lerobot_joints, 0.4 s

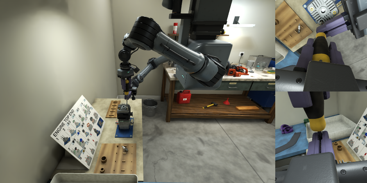R joints 45 49 -78 112 -1 20 52, 435 23 307, 18 98 0, 98 -18 0, 6. L joints 121 13 -108 104 -73 27 132, 436 26 386, 0 0 -100, -74 -67 0, 31. Torso joints 722. Base. Camera 354 832 772, 1 -89 -46, -100 -1 0
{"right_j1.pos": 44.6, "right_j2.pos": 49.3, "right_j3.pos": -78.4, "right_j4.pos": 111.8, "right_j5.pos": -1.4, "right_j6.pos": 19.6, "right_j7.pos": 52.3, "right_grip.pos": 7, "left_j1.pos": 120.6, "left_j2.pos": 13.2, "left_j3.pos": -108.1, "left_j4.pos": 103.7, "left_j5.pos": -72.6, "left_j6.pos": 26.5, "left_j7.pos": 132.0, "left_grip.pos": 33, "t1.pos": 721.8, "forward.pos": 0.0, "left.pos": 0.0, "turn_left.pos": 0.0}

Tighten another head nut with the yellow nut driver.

{"right_j1.pos": 44.6, "right_j2.pos": 49.3, "right_j3.pos": -78.5, "right_j4.pos": 111.9, "right_j5.pos": -1.5, "right_j6.pos": 19.7, "right_j7.pos": 52.3, "right_grip.pos": 4, "left_j1.pos": 124.8, "left_j2.pos": 11.9, "left_j3.pos": -113.3, "left_j4.pos": 104.9, "left_j5.pos": -66.4, "left_j6.pos": 28.9, "left_j7.pos": 83.6, "left_grip.pos": 27, "t1.pos": 721.5, "forward.pos": 0.2, "left.pos": 0.0, "turn_left.pos": 0.0}
